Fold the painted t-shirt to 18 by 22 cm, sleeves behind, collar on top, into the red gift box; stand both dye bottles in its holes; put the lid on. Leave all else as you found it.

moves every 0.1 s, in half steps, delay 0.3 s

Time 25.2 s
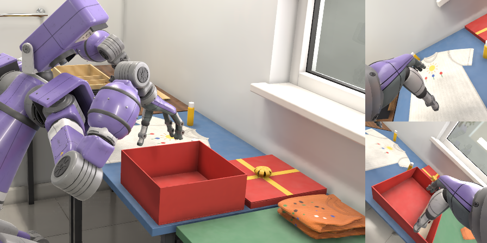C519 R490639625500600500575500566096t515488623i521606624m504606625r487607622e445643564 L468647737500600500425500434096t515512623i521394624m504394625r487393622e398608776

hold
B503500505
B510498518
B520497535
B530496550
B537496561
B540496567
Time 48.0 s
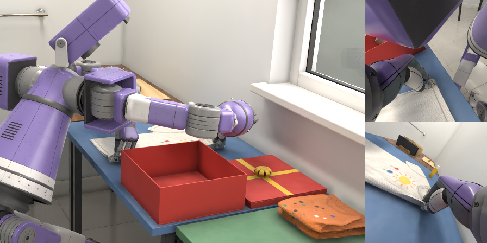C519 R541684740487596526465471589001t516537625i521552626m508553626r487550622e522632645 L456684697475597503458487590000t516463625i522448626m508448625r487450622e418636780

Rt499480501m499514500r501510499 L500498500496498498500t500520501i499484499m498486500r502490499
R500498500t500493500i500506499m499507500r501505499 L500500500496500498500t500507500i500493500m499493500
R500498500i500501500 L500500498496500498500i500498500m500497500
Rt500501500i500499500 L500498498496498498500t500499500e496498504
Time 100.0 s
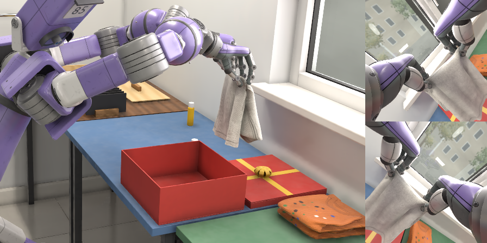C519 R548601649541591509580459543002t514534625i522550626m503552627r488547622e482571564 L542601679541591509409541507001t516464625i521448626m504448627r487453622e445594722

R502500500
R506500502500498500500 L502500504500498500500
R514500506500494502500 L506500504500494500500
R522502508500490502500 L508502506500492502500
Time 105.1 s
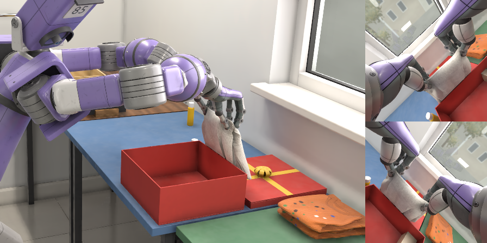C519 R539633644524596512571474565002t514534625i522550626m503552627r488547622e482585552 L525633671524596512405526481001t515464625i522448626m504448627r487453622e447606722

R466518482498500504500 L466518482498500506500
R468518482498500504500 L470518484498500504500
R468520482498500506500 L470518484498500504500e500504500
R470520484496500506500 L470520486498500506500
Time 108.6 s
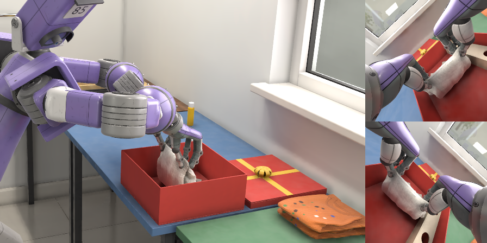C519 R510659630506600503575493566002t514534625i522550625m503552626r488547622e474596539 L496659657506600503402507480001t515464625i521448626m504448627r487453622e445621722

R484520492498500506500 L484520494
R484520492498500506500 L484520492498500504500
R484522492496500506500 L484520492498500506500
R484522492496500506500 L484522492496500508500
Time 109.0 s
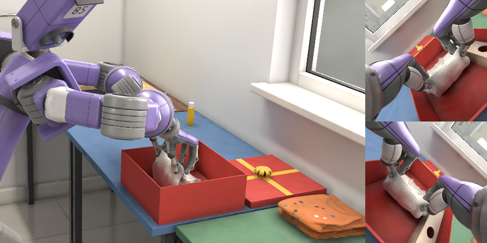C519 R506663628502600501575498566002t514534625i522550625m503552626r488547622e474597539 L493663655503600501402503479001t515464625i521448626m504448627r487453622e445624722

R484522492496500508500 L484522494496500508500
R484522492496500508500 L484522494496500508500
R484522492496500508500 L484522492496500508500e498508500
R484522492496500508500 L484522492496500510500
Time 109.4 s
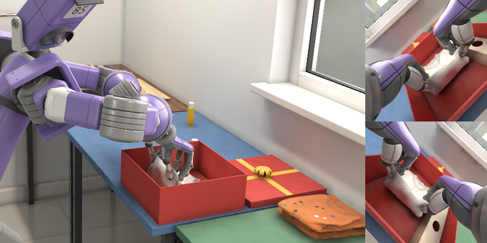C519 R503668626497600499575503566002t514534625i522550625m503552626r488547622e474598538 L489668654498600499402498479001t515464625i521448626m504448627r487453622e444627722

R486522492496500508500 L486520492496500508500
R486522492496500508500 L486520494496500508500
R486520492496500508500 L486520494496500508500
R488518494496500508500 L486520494496500508500
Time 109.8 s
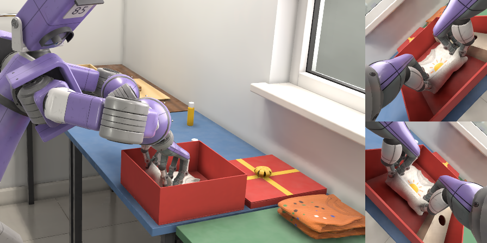C519 R499672625492600496574509566002t514533625i522549625m503551626r488547622e475599539 L486672652492600496402491480001t515464625i521448626m504449627r487453622e444629721

R488516494496500508500 L488518494496500508500
R490516494496500508500 L488516496496500508500
R490516494496500506500 L490514496496500506500
R490514496496500506500 L490514496496500506500
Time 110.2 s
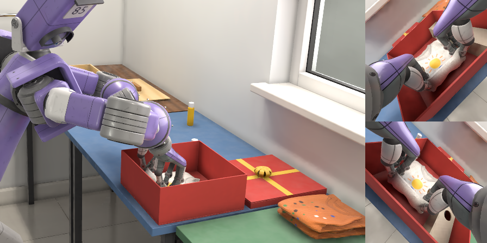C519 R496676623486599493574515566002t514533625i522549625m503551626r488547622e475599539 L483676650486599493403485480001t515465625i521448626m504449627r487453622e443632721

R492510496 L492512498498500506500
R496506496498500504500
L498502498
hold
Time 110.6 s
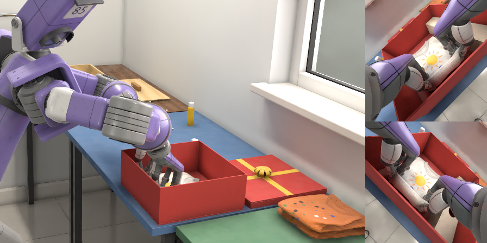C519 R494679622482598491573519565002t514533625i522549625m503551626r488547622e476600540 L481679649482598491404481481001t515465625i521448626m504449627r487453622e442635721

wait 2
R500500500
Rt507545475i496474486m502485492r500501500 Lt506453473i496528485m501515491r500499500
Rt504529488i498490495m501497496r499509501 Lt503470486i498512494m500503495r500491501
R500498500t501503498i499510500m500513500r499521502 L500498502t500498497i500490500m500488498r500484500
Rt500489500i500521501m500518500r499522500 Lt500513499i500482500m501485499r500482500
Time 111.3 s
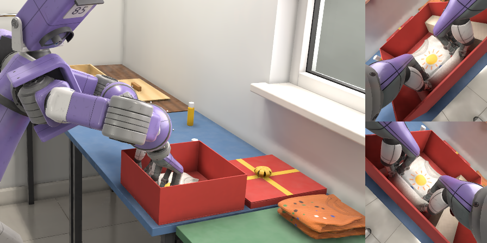C519 R494679622481598491573520565002t514533625i522549625m503551626r488547622e476600540 L480679649482598491404480481001t515465625i521448626m504449627r487453622e442635721

R502498500t501485500i500521500m501517499r501515499 L500496502t500517500i501479500m500482500r501488499
R502498500t500485500i500516498m501511499 Lt500517500i500486498r500490499
R500496500t500495500i500505499m500504500 L502498500t500506500i500496499m500495500
Ri500499499 L502498500i500502499r500496500
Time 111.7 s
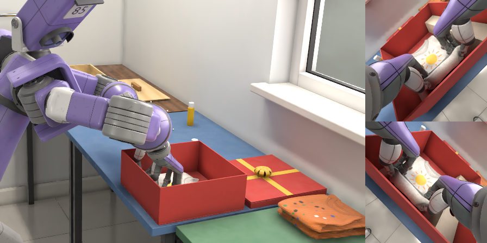C519 R494679622481598491573520565019t515530624i521564626m504565626r487568623e476599540 L480679649482598491404480481018t515469624i521436626m504436625r487436622e442634721

R500498500t500503500i500502500m500501500 Lt500498500
R500498502t500509499i500499500m500499499r500498500 L500496500t500494500i499500500r500503500
Rt501514498i500496500m500497499 Lt501489499i500503500m500502500
R500498500t502519496i500491499m500495499r500498500 Lt501483497i500507499m500504499
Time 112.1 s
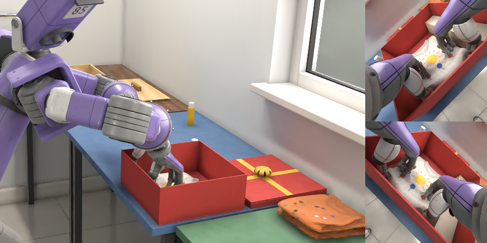C519 R494678622481598491573520565036t515521624i521573625m504572625r488571622e476599540 L480679649482598491404480480036t515479624i521428625m504428625r487429621e442634721

R502494498i500492498m500495499r500498500 L500494500m500504499r500502500
R502484498t500505499i500496499r500496500 L500484502t499508501i500498500m500499500r500497500
R504474498t499497501i500500501m500498500r500496500 L500474504t499514502i500495501m500497501
R506468498t499494502i500502501 L500470506e504478506
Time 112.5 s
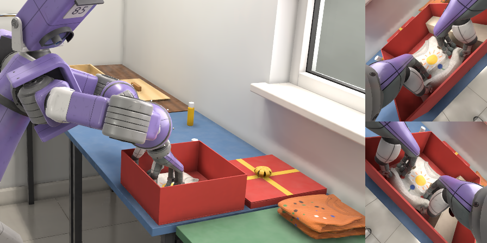C519 R494678622481598491573520565015t516538622i521567624m504569624r488569622e476599540 L480678649482598491404480481019t516466622i521433625m504431624r487432621e442634721

R506464498t499494502m500500501r500498500e490498490 L502464508t500506501
R508460498r500498500 L506460508
R508458500t499487502i500504501m500504501r500506500 L508458506
R512454504i500504501m500505501r500507500 L510454506
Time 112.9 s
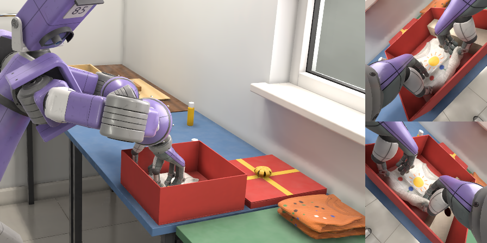C519 R495672622481598491573520565015t516537622i521567625m504566624r488565622e474598538 L481672650482598491404480481032t515476624i521429625m504429625r487429621e443630722

R516452508 L514452508
R518452510r500503500 L518452508
R520452512 L522452510
R522454512 L522454510
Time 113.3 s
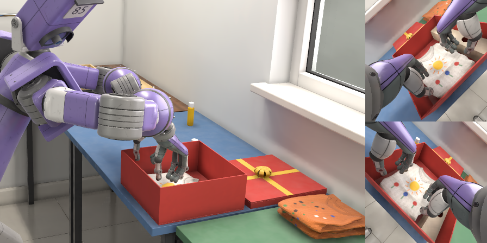C519 R497663622481598491573520565031t515525624i521570625m504570625r488570622e473595538 L482663652482598491404480481034t515478624i521429625m504429625r487429621e444625722

R524456514 L524456512e506468500
R526460514 L526460512e504470502
R528464514 L528462514e504474500
R530468514 L528468514e502480502
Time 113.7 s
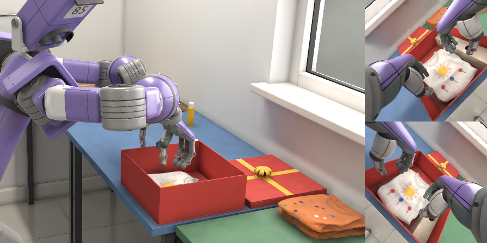C519 R501653624481598491573520565033t515523624i521571625m504571626r488572622e474590541 L487653654481598491404480481034t515478624i521429625m504429625r487429621e446619722

R530470514 L528470514
R528474514 L528474514
R526478514 L526478512
R524482512 L524482512e500478502
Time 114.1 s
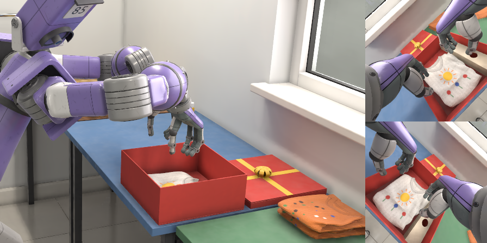C519 R507646627481598491573520565033t515523624i521571625m504571626r488572622e477586545 L493646657481598491404480481034t515478624i521429625m504429625r487429621e446614722

R520486510 L520486510e498476506
L510492506
R502498500
hold
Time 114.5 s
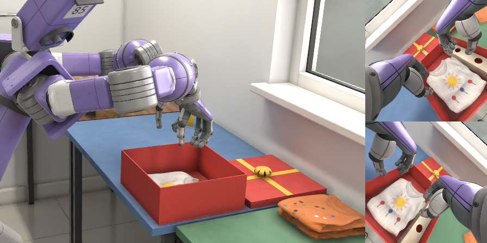C519 R513641630481598491573520565033t515523624i521571625m504571626r488572622e478583548 L498641660481598491404480481034t515478624i521429625m504429625r487429621e447610722

R500500500 L500500500
R500504502500500498500t500496500i500504500m500503500r500503500 L498500504
R498510504502502496500t500490500i500509500m500509500r500509500 L496498516500500498500
R496518506502504494500t500485500i500514500m500514500r500514500 L492494528502500496500
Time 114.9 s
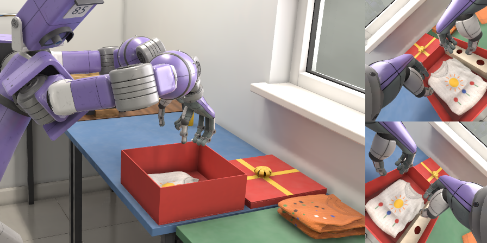C519 R513640630481598491573520565033t515523624i521571625m504571626r488572622e478583548 L499641660481598491404480481034t515478624i521429625m504429625r487429621e447610722

R492524506504506492500t501483500i500517500m500517500r500516500 L488492538504500494500
R492528508504506490500t501482500i500518500m500517500r500517500 L486492542504500492500
R492530508504508488500t500485500i500514500m500514500r500514500e504518498 L486492548504500492500
R492534508504508490500e506520500 L486494552504500492500
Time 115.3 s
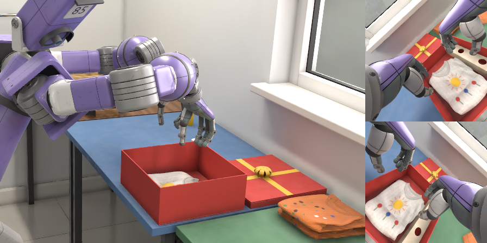C519 R513643631484598492575517564056t514511625i521582626m504583626r488583622e479584548 L498640664483598492404482480034t515478624i521429625m504429625r487429621e444610727

R494540508504506490500e506516500 L488494554504500492500
R494544508504506492500 L488494556504500494500
R494546506504506494500 L488496558504500494500
R494548506502504494500 L486498558502500494500
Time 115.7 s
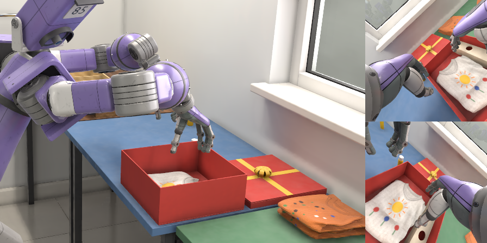C519 R512650633491600496579509560090t515494625i521599626m504599626r488599622e479587548 L495638674490599495403489480034t515478624i521429625m504429625r487429621e437610735

R496550504502504496500 L488498558502500496500
R496552504502504496500 L490496558504500496500
R498552504502504496500 L490496554504500496500
R496552502 L490498550502500494500e458500528
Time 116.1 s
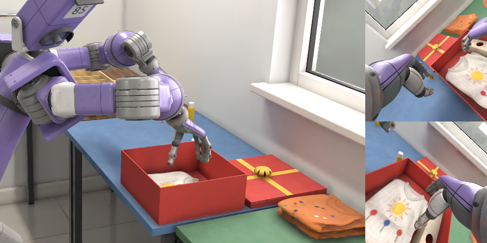C519 R511660635496600498582504558090t515494625i521599626m504599626r488600622e482591549 L492638686494600497402494480034t515478624i521429625m504429625r487429621e428611743

R498548502502504498500 L492500548e458498526
R498542502502504496500 L494500544502500496500
R500538500 L496498536502500496500
R500532498500502498500 L496500528502500498500
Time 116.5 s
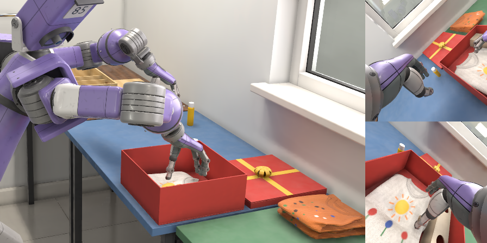C519 R510671635498600499583502556090t515494625i521599626m504599626r488600622e484595552 L491637698498600499402498480034t515478624i521429625m504429625r487429621e419611749

R500522500
R500514500
R500514500
R500514500 L500500500
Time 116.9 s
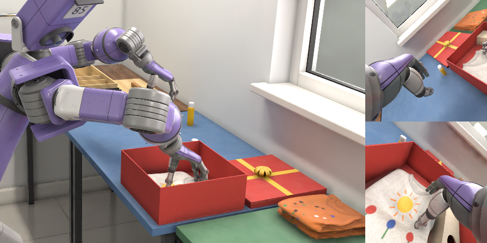C519 R510678635500600500584500554090t515494625i521599626m504599626r488600622e486599553 L490637705500600500402500480034t515478624i521429625m504429625r487429621e415612752

R500514500
R500514500i500501500
R500514500t501507502i500497501m500499500r500495499
R500510500t501514503i500492502m500496500
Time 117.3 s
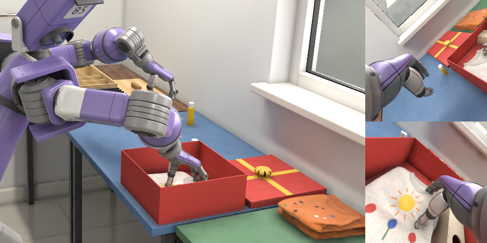C519 R510681636500600500584500554090t515494625i521599626m504599626r488600622e486600554 L490637705500600500402500480034t515478624i521429625m504429625r487429621e415612752

Rt501522503i499488502m500494500
Rt501522501i499489501m500494500r500499500
R500504498t501515500
Rt500507499i500497500m500498500r500499500
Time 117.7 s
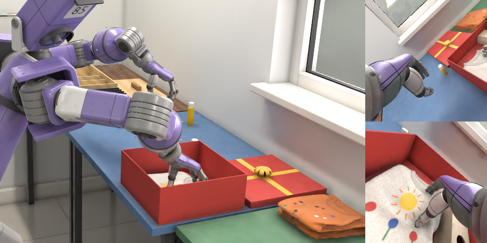C519 R510683636500600500584500554081t515500626i521595627m504597626r488595621e487601555 L490637705500600500402500480034t515478624i521429625m504429625r487429621e415612752

Rt500498499i500501499r500497500
Rt500496499i501502499
Rt500494499i501503499r500497500
Rt500494499r500497500
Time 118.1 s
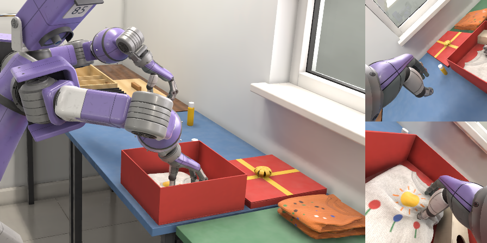C519 R510683636500600500584500554062t515513627i520588627m504593626r488594621e487601555 L490637705500600500402500480034t515478624i521429625m504429625r487429621e415612752

Ri500501499m500499500r500496500
Rt500496499i500501499
hold
Ri500500499m500498500r500497500
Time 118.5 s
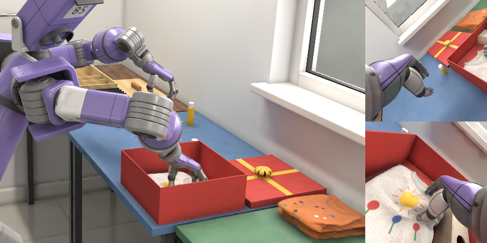C519 R510683636500600500584500554068t515508626i521590626m504593626r488590621e487601555 L490637705500600500402500480034t515478624i521429625m504429625r487429621e415612752

Ri500499500
Rm500497500r500497500
Rr500497500
Ri500499500
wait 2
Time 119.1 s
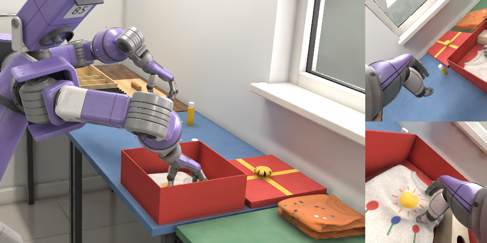C519 R510683636500600500584500554069t515506625i521589625m504591625r488585621e487601555 L490637705500600500402500480034t515478624i521429625m504429625r487429621e415612752

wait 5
R498502498
R498500498
hold
R500500498500502500500
R502502496
R502502496500502500500
R502502494
R504500494500502500500
